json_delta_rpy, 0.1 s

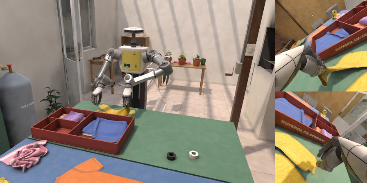R 660 -134 884, 5 -2 -100, 96 -28 6, 11, tips 16 36 134, 25 64 136, 6 64 135, -12 64 132. L 689 146 920, 9 2 -100, -97 -21 -9, 0, tips 17 -44 134, 25 -50 134, 9 -55 137, -12 -52 131. Base. Camera 2098 689 1595, -90 -28 -34, -30 95 2

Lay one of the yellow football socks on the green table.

{"right": {"position": {"x": -0.1, "y": 1.9, "z": -7.8}, "rotation": {"roll": 0.0, "pitch": 0.0, "yaw": -0.9}, "grip": 0.16, "middle": {"middle_x": 0.0, "middle_y": 1.1, "middle_z": 0.0}, "ring": {"ring_x": 0.5, "ring_y": 1.1, "ring_z": 0.0}}}
